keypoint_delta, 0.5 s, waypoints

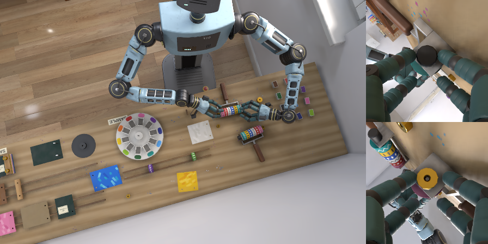R 194 1120 198, 88 42 -22, -16 71 69, 27, tips 19 -18 131, 19 25 131, -19 20 131, -19 -18 131. L 326 1120 203, -88 42 22, 16 71 -69, 23, tips 19 20 131, 19 -20 131, -19 -20 131, -19 20 131. Base. Camera 1164, 0 99 12, 100 0 0

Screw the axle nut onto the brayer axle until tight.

R500501498496516520504480485t500526486i500462481m500462479r500537478 L501501501496485512502514483t500477490i500534483m500533484r500467483 B500500500
